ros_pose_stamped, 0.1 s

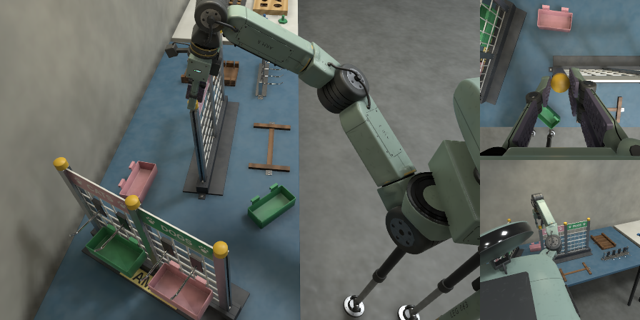R 796 -235 382, 26 0 -97, 1 -100 0, 26. Base. Camera 586 444 931, 8 -66 -75, -99 -13 0
pose: {position: {x: 0.7960, y: -0.2353, z: 0.3818}, orientation: {x: 0.991, y: 0.007, z: 0.131, w: 0.000}}
gripper: {position: 0.0259}
base: {forward: 0.0000, left: 0.0000, turn_left: 0.000}

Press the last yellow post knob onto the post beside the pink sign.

pose: {position: {x: 0.7960, y: -0.2353, z: 0.3778}, orientation: {x: 0.991, y: 0.007, z: 0.132, w: -0.001}}
gripper: {position: 0.0004}
base: {forward: -0.0001, left: -0.0001, turn_left: 0.000}
